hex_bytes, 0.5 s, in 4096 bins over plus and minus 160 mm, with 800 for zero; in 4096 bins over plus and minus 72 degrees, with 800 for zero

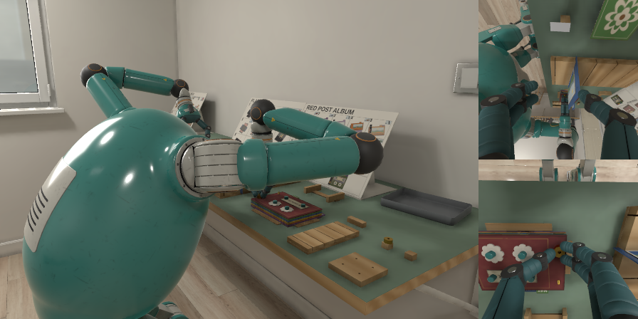R 64 333 964, -1 100 1, -58 -1 81, 6, tips 0 -13 145, 12 11 146, -12 10 147. L -149 230 1218, 34 77 -54, 85 0 53, 62, tips 0 40 146, 12 -39 147, -12 -39 147. Base. Camera 378, 0 24 97, 100 0 0

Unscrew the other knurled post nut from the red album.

7F880B7E07FF800990E5580076B82B80086B81480087281280080080080080080081C800800800800800800800800800800800800
